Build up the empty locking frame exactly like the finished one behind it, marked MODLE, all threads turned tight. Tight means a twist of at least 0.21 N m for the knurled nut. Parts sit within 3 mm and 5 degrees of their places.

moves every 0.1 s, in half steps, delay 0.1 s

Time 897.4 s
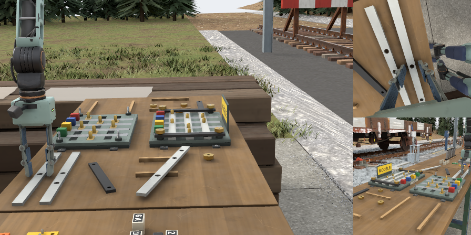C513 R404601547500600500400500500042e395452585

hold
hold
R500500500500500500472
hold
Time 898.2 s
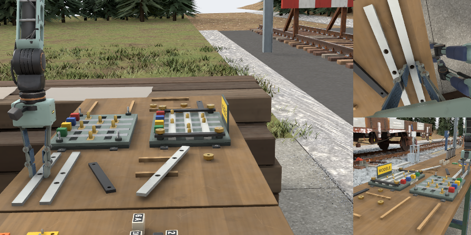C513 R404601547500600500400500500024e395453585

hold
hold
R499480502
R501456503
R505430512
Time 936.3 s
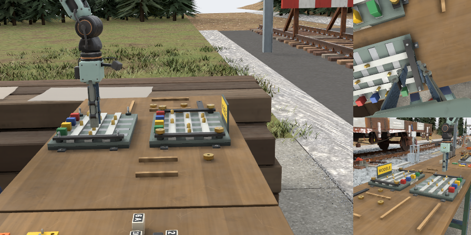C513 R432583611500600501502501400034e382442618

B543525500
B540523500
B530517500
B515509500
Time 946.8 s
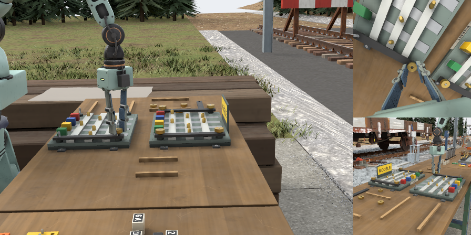C513 R448589610500600500576500565028e408442604

R501502498498592499500
R501502498498594499500
R501502498498592499500
R501502498499594497500
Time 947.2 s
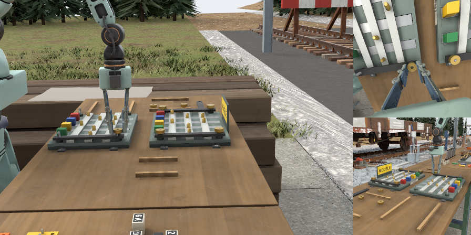C513 R448589610500600500600500503028e408442610

R501504498499592497500
R501504498498594499500
R501502498498592499500
R501502498498594499500
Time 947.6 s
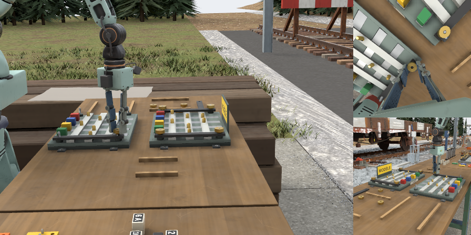C513 R448590610500600500579500439028e408442616

R503502499498592499500
R503504499498592499500
R503502499498592499500
R503502499496592498500
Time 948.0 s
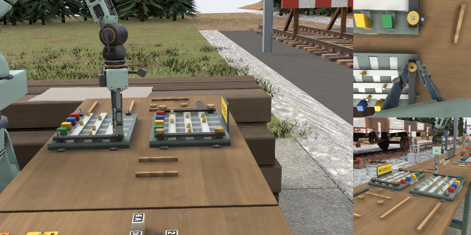C513 R448590610499600501521501402028e408444622

R503502499496590498500
R503504499499594497500
R504502500499594497500
R504502500498590499500
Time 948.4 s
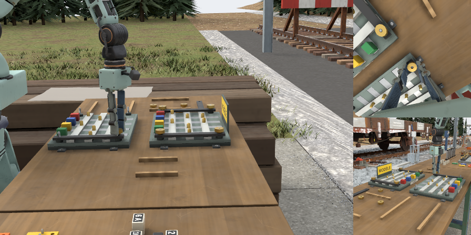C513 R448590610499600501454500411028e407445629

R504502500498592499500
R504502500499592497500
R504502500499592497500
R506502501499590497500
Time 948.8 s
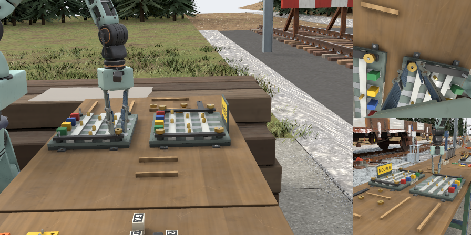C513 R448590610499600501408500462028e407448636

R507502499499592497500
R507502499499592497500
R507502499497590496500
R507502499497590496500
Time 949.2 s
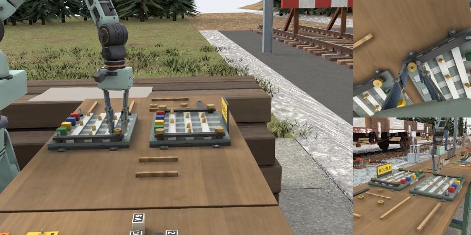C513 R448590610499600501404499529028e407451643

R507502499499592497500
R507502499499590497500
R509502500497560496500
R509502500497524496500
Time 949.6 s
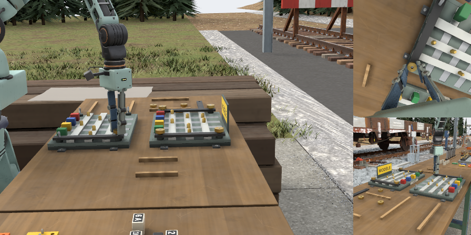C513 R447590610499600501444498583028e406455650

hold
hold
R502500501500500500500
hold
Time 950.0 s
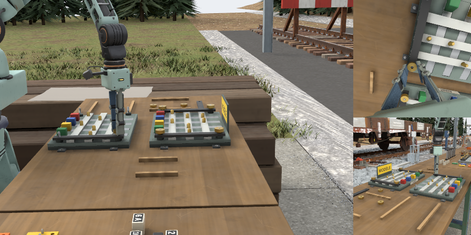C513 R447591610499600501453499588028e406456651

hold
hold
R500500500500500500500
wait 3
R500500500500500500510
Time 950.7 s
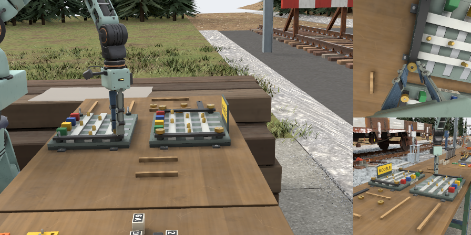C513 R447591610499600501454499589028e406456651

R500500500500500500509
hold
hold
R500500500500494500500
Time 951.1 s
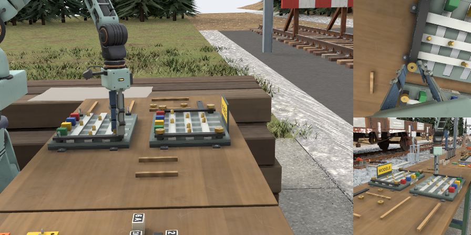C513 R447590610499600501454499589037e406456651

R501502498498452499500e502474462
R504504497498406499500
R505502498500386500500
R502500501499382502500
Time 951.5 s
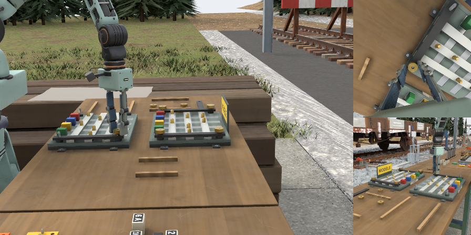C513 R448591609500600500419500559037e406452645

R499500502499380502500
R497500501501380503500
R498502499501380503500
R500500500501380503500
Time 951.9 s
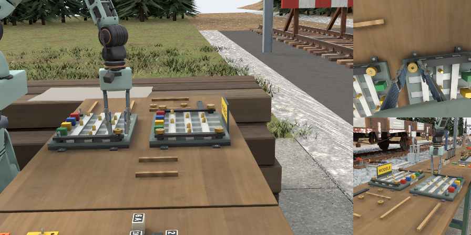C513 R448591610500600500404500473037e407447634

R500500500501380503500
R498500499502384501500
R498502499500382500500e500492462
R498502499499380502500
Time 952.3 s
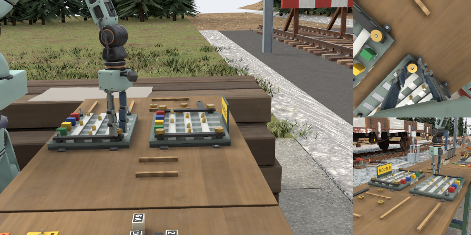C513 R448591610500600500461500408037e408444624

R499500502501382503500
R500500500501382503500
R498500499502380501500
R499500502502382501500
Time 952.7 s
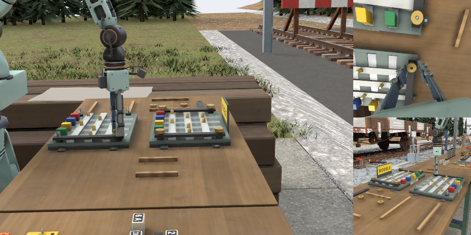C513 R448591610500600500548500412037e408443616

R500500500500382500500
R500502500499382502500
R497502501501382503500
R498502499501382503500e502502462
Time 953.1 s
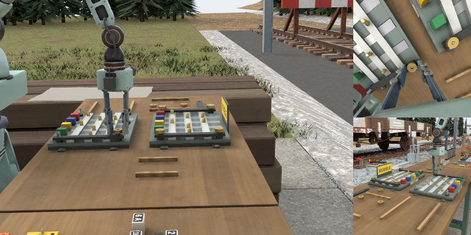C513 R448591610500600500598500482037e409443607

R498500499502382501500
R499500502502384501500
R500500500502380501500
R500500500502386501482
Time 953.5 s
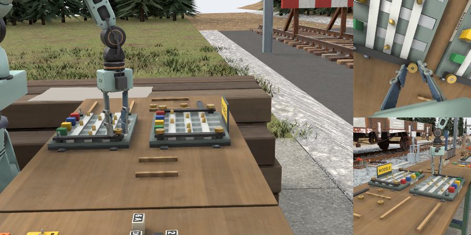C513 R448591610500600500576500565037e409443598

R500500500500424500500
R500502500500472500500
hold
hold
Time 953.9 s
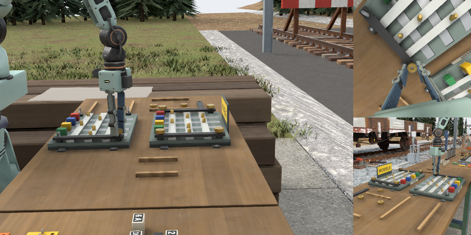C513 R448590610500600500539500592029e409444592

hold
R498502499500508500500
R498502499500546500500
R498500499500592500500e501494539
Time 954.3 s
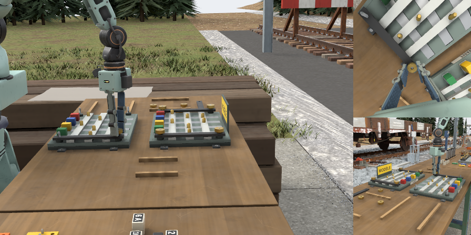C513 R448590610501600500545500589028e409444592

R498500499498616499500
R498500499498620499500
R499500497498620499500
R499500497500620500500
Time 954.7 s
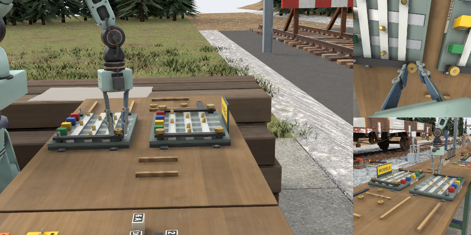C513 R448591610500600500596500527028e409443601

R499500497498622499500
R499498497498624499500
R499498497498620499500
R499498497498622499500
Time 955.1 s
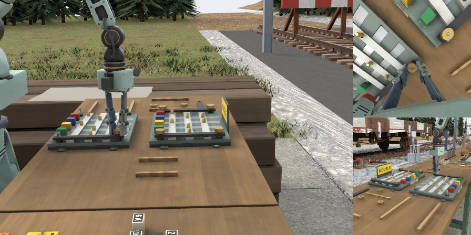C513 R448591610500600500581500441028e409443609

R501498498498620499500
R501498498498622499500
R501496498499622497500e495504552
R501496498499622497500
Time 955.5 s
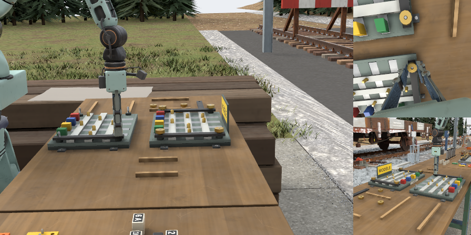C513 R448591610499600501505501400028e409443617

R501496498496622498500
R501496498498618499500
R503496499498622499500
R503494499498618499500
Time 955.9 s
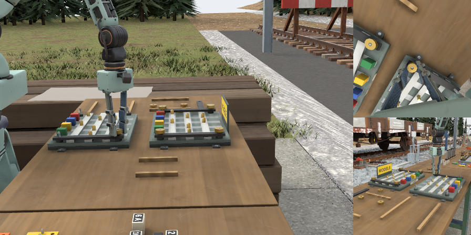C513 R448591610499600501424500435028e408445627

R503494499499618497500
R503494499497618496500
R504494500499620497500
R504494500499620497500
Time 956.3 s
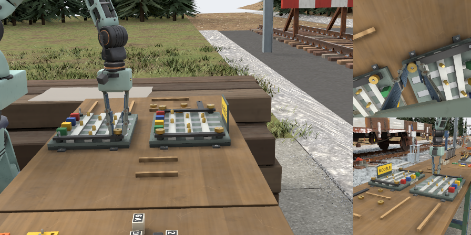C513 R448592610499600500402499518028e408448637

R504492500499618497500
R506492501499614497500e490524552
R507492499499574497500
R507492499499530497500
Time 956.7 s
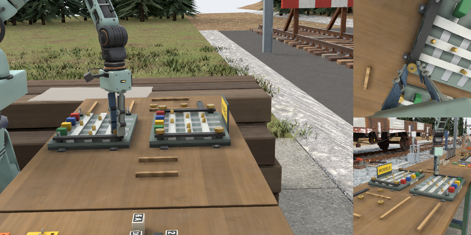C513 R447592610499600501448499585028e407454647

hold
hold
R500500500500500500500
hold
hold
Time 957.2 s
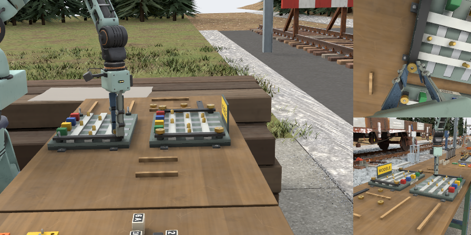C513 R447592610499600501454499589028e407455648

hold
R500500500500500500500
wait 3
R500500500500500500510
R500500500500500500509
hold
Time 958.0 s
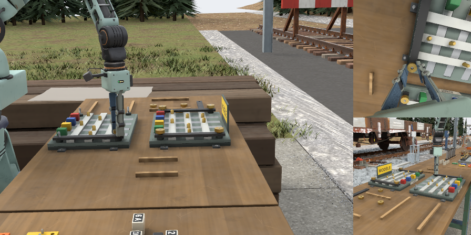C513 R447592610499600501454499589030e407455648

hold
R500500500498490499500
R503496499498448499500
R504494500500404500500
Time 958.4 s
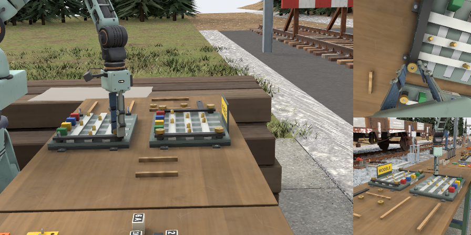C513 R447592610499600500447500585037e407455648

R503496499500384500500
R501500498499382502500
R498500499499378502500
R500500500499380502500e502482458
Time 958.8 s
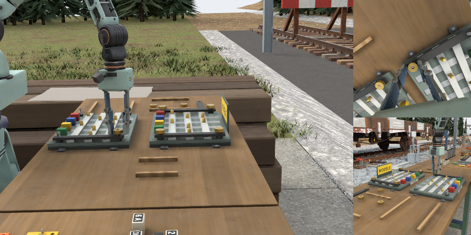C513 R448591610500600500401500516037e407449639

R498500499501382503500
R497500501501382503500
R500500500502382501500
R498502499499382502500
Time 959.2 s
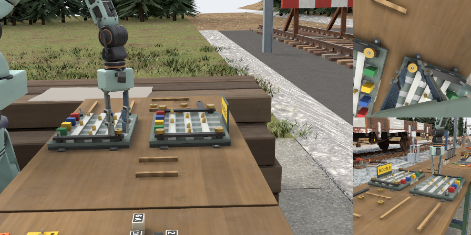C513 R448591610500600500426500433037e408446629

R500502500499380502500
R499500502501380503500
R498500499501380503500
R498500499502380501500e502496462
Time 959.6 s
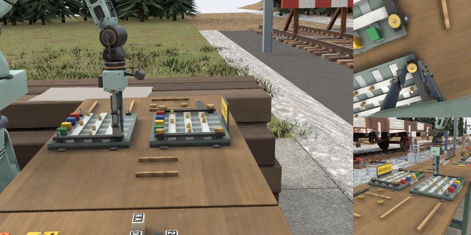C513 R448591610500600500506500400037e408444620

R500500500502380501500
R500502500499382502500
R500502500499380502500
R497500501502380501500
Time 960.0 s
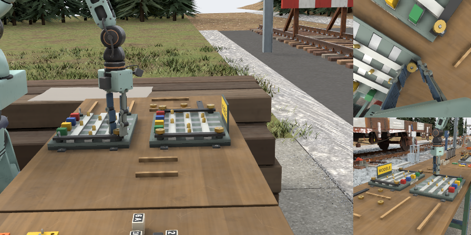C513 R448591610500600499582500443037e409443612

R498500499502382501500
R498502499501382503500
R500502500501380503500
R500500500502380501500
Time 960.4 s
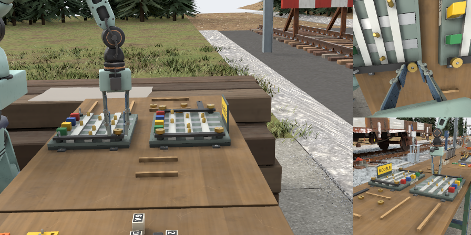C513 R448591610500600500596500529037e409443603

R500500500502382501500
R499500502502390501482
R500500500500430500500e501504482
R498500499500478500500
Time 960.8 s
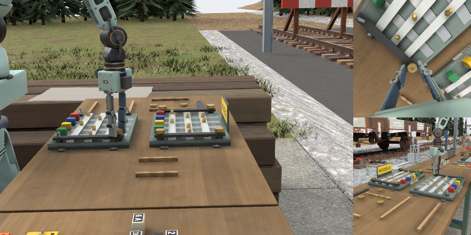C513 R448591610500600500544500590034e409444593

R498500499
hold
hold
R498500499500510500500
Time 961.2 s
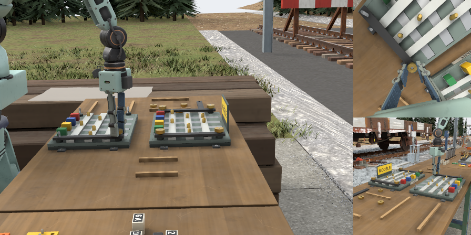C513 R448591610500600500540500592028e409444593

R498500499500550500500
R498500499500596500500
R498500499498618499500
R498500499498620499500
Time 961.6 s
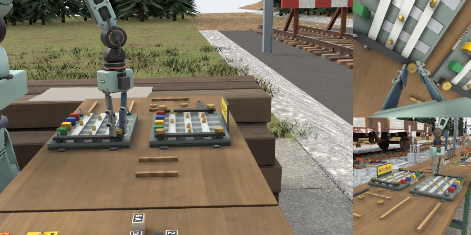C513 R448591610500600500577500564028e409444596

R498500499498620499500
R499500497498622499500
R499498497498624499500
R499498497498622499500e496498550
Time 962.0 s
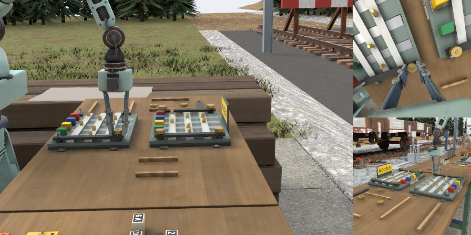C513 R448591610500600500598500480028e409443604

R499498497498620499500
R501498498496622498500
R501498498496622498500
R501496498496622498500
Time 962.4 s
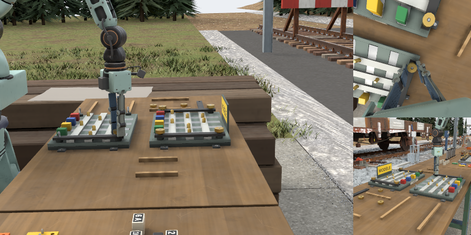C513 R448591610499600501545501411028e409443613

R501496498497620496500
R501496498497622496500
R501496498498622499500
R503496499498618499500
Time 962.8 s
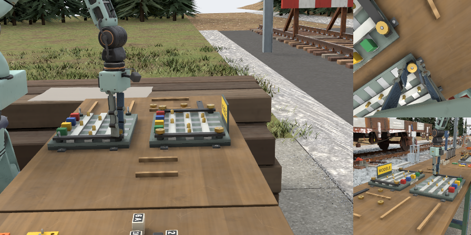C513 R448591610500600501458501409028e409444622

R503494499498620499500
R503494499498620499500e494514558
R504494497499618497500
R504494497497620496500
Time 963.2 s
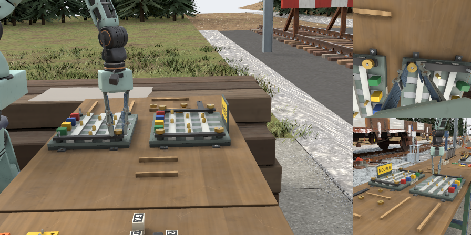C513 R448592610499600501403500476028e408447632

R505494498496618498500
R505492498499618497500
R505492498499620497500
R505492498499612497500
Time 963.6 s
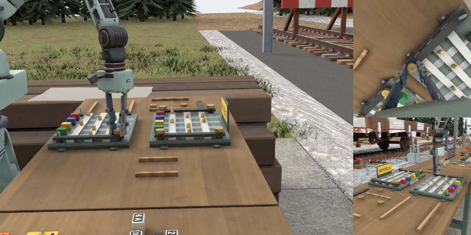C513 R447592610499600501420499561028e408451642

R507492499499570497500
R507492499499526497500
Re493500510
hold
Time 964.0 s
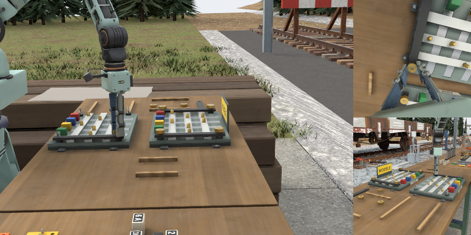C513 R447592610499600501453499588028e407455648

hold
R500500500500500500500
hold
hold
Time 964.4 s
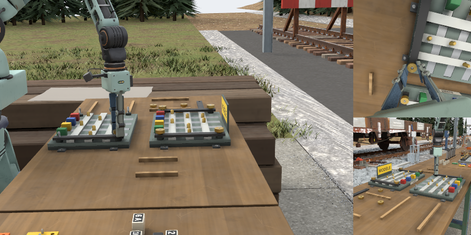C513 R447592610499600501454499589028e407455649

hold
R500500500500500500500
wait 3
R500500500500500500510
R500500500500500500509
hold
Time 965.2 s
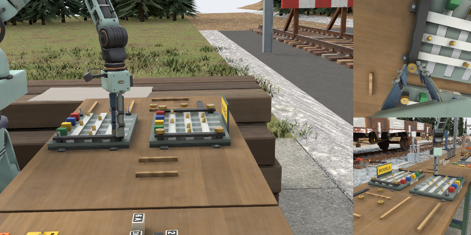C513 R447592610499600501454499589031e407455649

hold
hold
R500498500498466499500
R503494499498416499500
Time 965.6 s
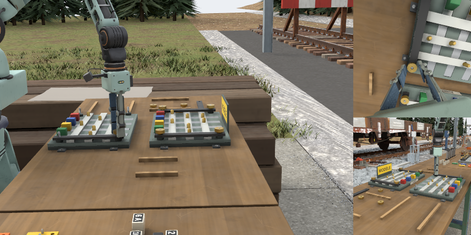C513 R447592610499600501452499588037e407455649

R504494500500388500500
R503498499500382500500
R500500500499380502500
R498500499499380502500e503482461
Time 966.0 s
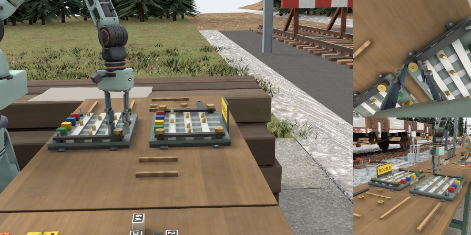C513 R448591610500600500403500525037e407450641

R500500500499380502500
R498502499501380503500
R498500499501382503500
R500500500501382503500
